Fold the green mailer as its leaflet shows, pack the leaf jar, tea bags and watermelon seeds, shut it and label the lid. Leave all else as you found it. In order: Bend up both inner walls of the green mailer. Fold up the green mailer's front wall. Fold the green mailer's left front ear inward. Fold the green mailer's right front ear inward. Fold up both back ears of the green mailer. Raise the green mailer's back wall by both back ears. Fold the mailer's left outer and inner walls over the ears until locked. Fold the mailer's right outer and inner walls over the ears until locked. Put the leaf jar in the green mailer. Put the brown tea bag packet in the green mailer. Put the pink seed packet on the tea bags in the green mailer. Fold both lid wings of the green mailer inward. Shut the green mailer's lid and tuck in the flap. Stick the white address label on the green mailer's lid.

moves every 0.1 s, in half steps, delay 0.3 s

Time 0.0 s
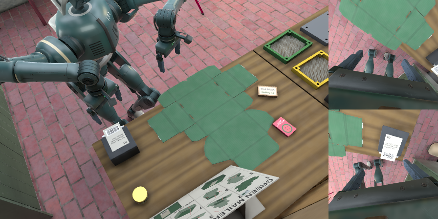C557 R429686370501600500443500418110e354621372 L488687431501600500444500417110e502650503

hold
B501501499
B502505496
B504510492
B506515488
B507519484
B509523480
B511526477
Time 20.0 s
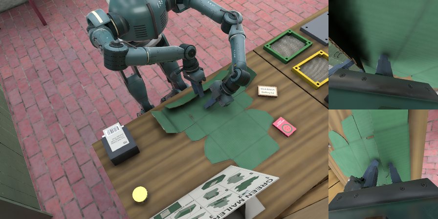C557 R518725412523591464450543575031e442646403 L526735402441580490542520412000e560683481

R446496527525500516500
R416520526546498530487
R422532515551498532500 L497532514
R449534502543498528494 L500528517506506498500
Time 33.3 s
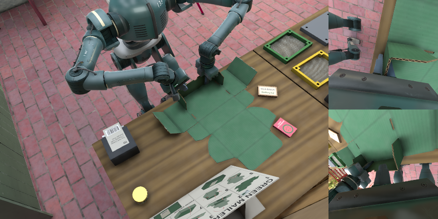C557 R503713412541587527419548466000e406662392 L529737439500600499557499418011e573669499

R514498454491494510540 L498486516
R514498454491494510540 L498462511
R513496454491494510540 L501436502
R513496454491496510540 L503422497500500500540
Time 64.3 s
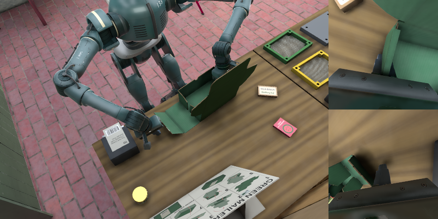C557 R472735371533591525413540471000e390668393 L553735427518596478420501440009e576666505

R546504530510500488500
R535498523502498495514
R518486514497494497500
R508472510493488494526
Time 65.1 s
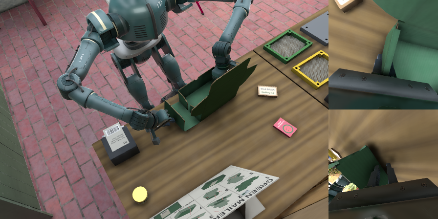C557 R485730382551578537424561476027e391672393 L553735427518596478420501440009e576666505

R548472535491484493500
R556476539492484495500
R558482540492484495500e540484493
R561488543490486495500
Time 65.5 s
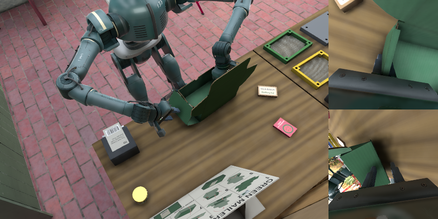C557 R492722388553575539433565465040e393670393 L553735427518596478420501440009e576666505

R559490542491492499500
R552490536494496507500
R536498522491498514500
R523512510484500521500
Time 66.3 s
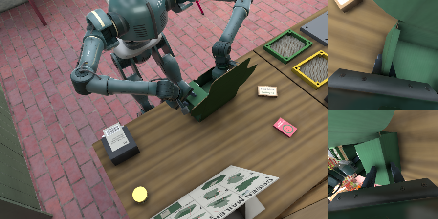C557 R508718400542586528431551449040e411661392 L553735427518596478420501440009e576666505

R510534488465506520500
R510534488465506520500
R511534489467504519500
R509532490470502516500
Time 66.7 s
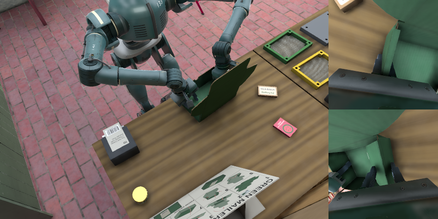C557 R510724398529596504423526442040e421652394 L553735427518596477420501440009e576666505

R506530489474502510500
R505528490481500505487
R500522489488500502500
R496516489496500501475
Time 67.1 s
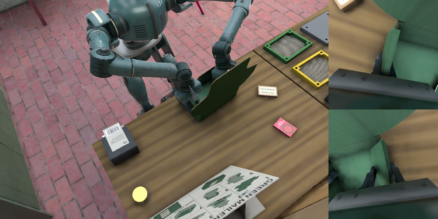C557 R511730397518596481420504441040e432648398 L553735427518596478420501440009e576666505

R496510491
R497508493502500499490
R497508493502500499490
R497506493503500501491
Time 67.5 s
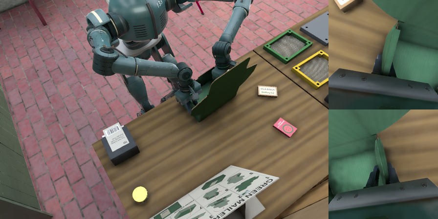C557 R509732395517596476420500441019e433648398 L553735427518596478420501440009e576666505

R498506494501500502492
R500504496500500500493
R502504495500500500494
R503504497500500500495
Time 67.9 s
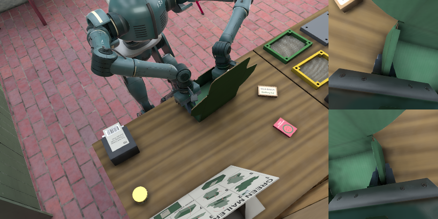C557 R509733394517596476420500440012e432648398 L553735427518596478420501440009e576666505

R503504497500500500495
R503504497502500499495
hold
hold
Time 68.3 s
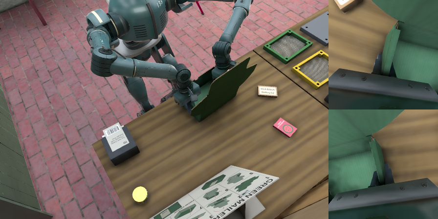C557 R508733394517595476420500440009e432648398 L553735427518596478420501440009e576666505

hold
hold
R503510497501500502506
R500520496499500503500
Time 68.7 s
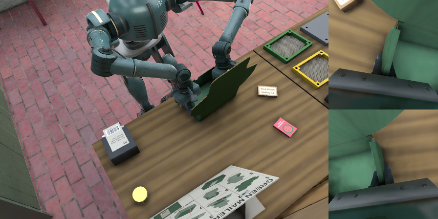C557 R508733394517595476420499440008e432648398 L553735427518596478420501440009e576666505

R500530494
R500540494500502504500
R499542496501502504506
R499540496
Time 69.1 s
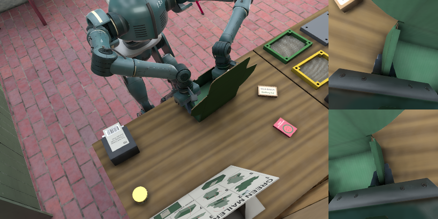C557 R508733394517595475420499440009e432649398 L553735427518596478420501440009e576666505

R499538496
hold
hold
hold
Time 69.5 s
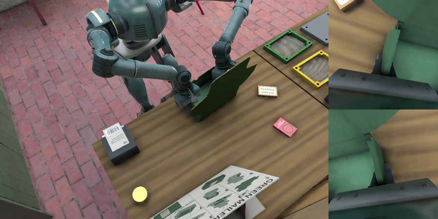C557 R508735394517596476420499441009e433650398 L553735427518596478420501440009e576666504

hold
hold
hold
R499532496499500503490
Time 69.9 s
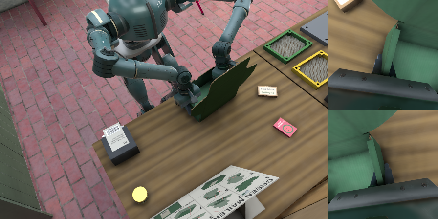C557 R508736394516596476419499441010e433650398 L553735427518596478420501440009e576666505

hold
hold
hold
hold
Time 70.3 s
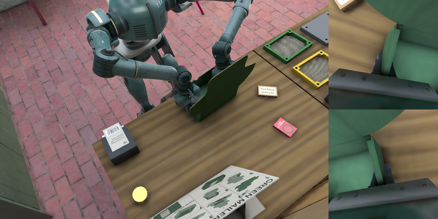C557 R508736394516596476420499441009e433650398 L553735427518596478420501440009e576666505

R499534496499500503506
R499536496
hold
hold
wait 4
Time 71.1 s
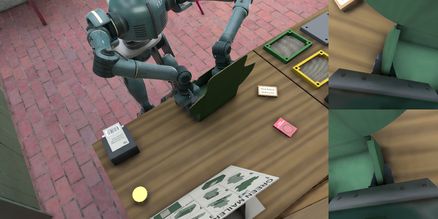C557 R508736394516596476420499441009e433650398 L553735427518596478420501440009e576666505

R499536496499500503490
hold
hold
hold
hold
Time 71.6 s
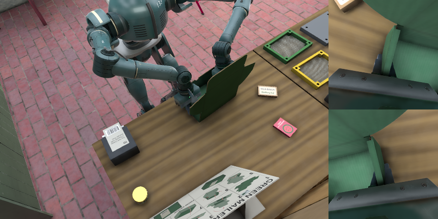C557 R508736394516596476420499441009e433650398 L553735427518596478420501440009e576666505

R499520496
R499506496
R499502496e501488504
Re503490503
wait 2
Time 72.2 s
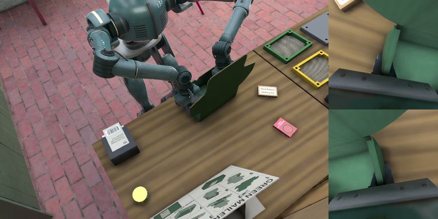C557 R508736394516596476420499441009e433649398 L553735427518596477420501440009e576666505

hold
R499510496499500503506
R499520496
R498528494
R498538494
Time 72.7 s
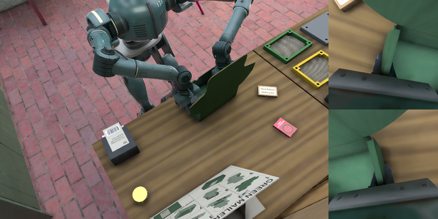C557 R508736394516596476420499441009e433649398 L553735427518596477420501440009e576665505

R498540494
hold
hold
R498540494499500503490
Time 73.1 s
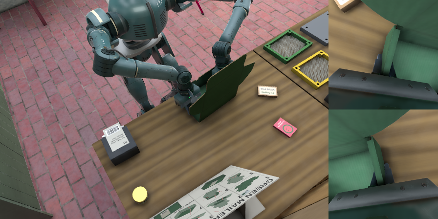C557 R508736394516596476420499441009e433649398 L553735427518596478420501440009e576666504

hold
hold
hold
hold
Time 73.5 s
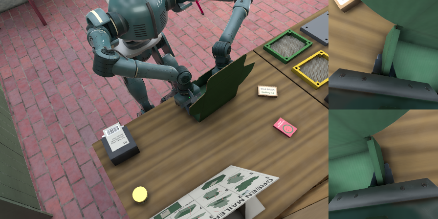C557 R508736394516596476420499441009e433650398 L553735427518596477420501440009e576666504

R498544494
R498550494
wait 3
R498552494499500503506
R497554493
hold
R497552493498500501506
hold
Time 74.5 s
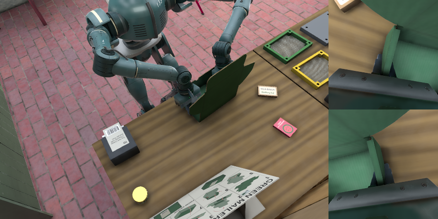C557 R508736394516596476420499441010e434650398 L553735427518596477420501440009e576666504

hold
R497552493496500501490
hold
hold
hold
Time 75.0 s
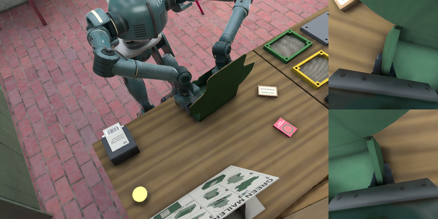C557 R508736394516596476420499441009e434650398 L553735427518596477420501440009e576666504

hold
R495552491
R491550488
R491550486
R488550485
hold
R488550485
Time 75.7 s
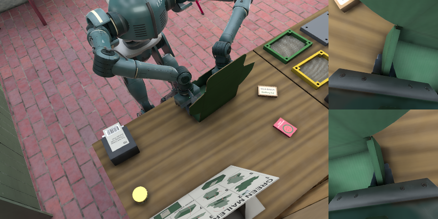C557 R508736394516596477420499441009e433650398 L553735427518596477420501440009e576666504

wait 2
R494530490498500501500
R500512496499500498511
R503496497
R506486498499500498520
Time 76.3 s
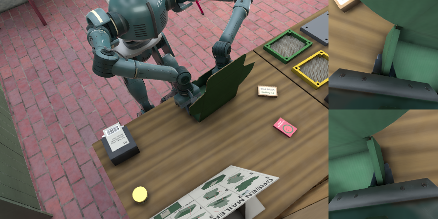C557 R508736394517596477420499441009e433650398 L553735427518596477420501440009e576666504

R506484500
R507490502
hold
R504502499
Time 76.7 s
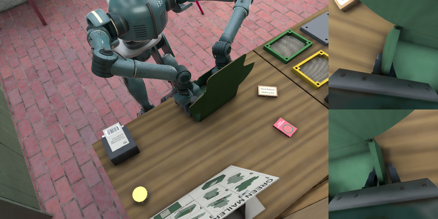C557 R508733394517596477419500441034e432648398 L553735427518596478420501440009e576666505

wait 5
R503506497
R505508496
hold
hold
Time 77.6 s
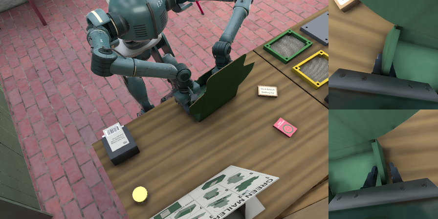C557 R509732394518596476419500441034e432648398 L553735427518596478420501440009e576665505

R502504499
L506538504
L505526502500500500500
L504510500498500501511
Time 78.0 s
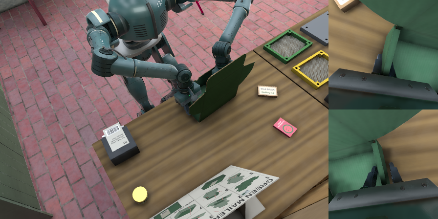C557 R509733394518596477419500441034e432648398 L553735427518596478420501440009e576665505

L504498499498500501500
L501486497498500501521
L499484496
L497486497
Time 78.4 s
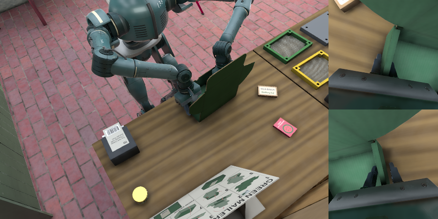C557 R509733394517596477419500441034e432648398 L554734427517596477420500440020e576665506

hold
hold
hold
hold
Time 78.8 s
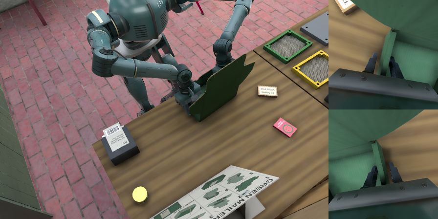C557 R509733394517596477419500441034e432648398 L553731427517596476420500440034e576664506

hold
L497502499
L496502500
hold
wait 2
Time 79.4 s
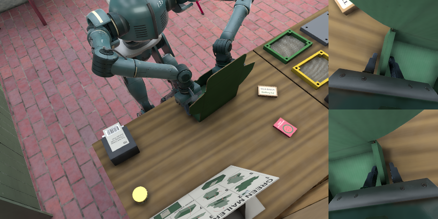C557 R509733394517596477419500441034e432648398 L553732427517596476420500440034e576664506

R493462509 L495464508
R484420519e472452511 L488426520500498500500
R474390523e459438516 L487398528501488504500
R463392514e447444514 L494396534505474507540
R436414484503502501500 L527414548507456512540
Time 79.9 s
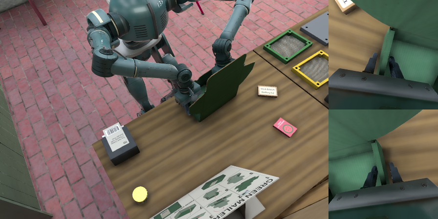C557 R508727395517596477419500441034e429643399 L552727428517596476420499440034e576661507

R411448453505506502540 L560442563508442516538
R401478431508512503540 L585472570509436518500
R399494421508516505540e408518495 L593494574509436518500e515506572
R402504411511516506535e420522498 L595508579511436517500e512512575
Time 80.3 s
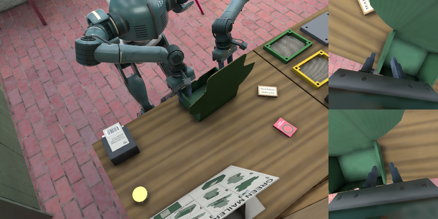C557 R497707395517596477419501442034e413636400 L555707437515597483437497423054e577654516

R407508407511516506500e434526500 L585512583509436518500e508516572
R412512405511518506500e448528498 L563516570508444516500
R413512403510518505500e461526498 L543514552507456512500
R413514401510518505500 L522510528505474507500
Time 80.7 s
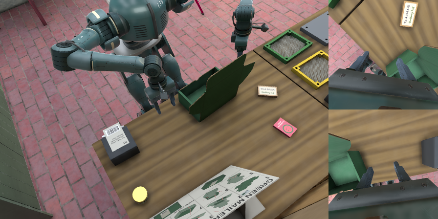C557 R477706377512598483413502451067e395641399 L574706453507600495480497402078e580656532

R415514402510516505500
R415514400510516505500
R415514402508516505500e506532487
R416514404508518505500 L500500500
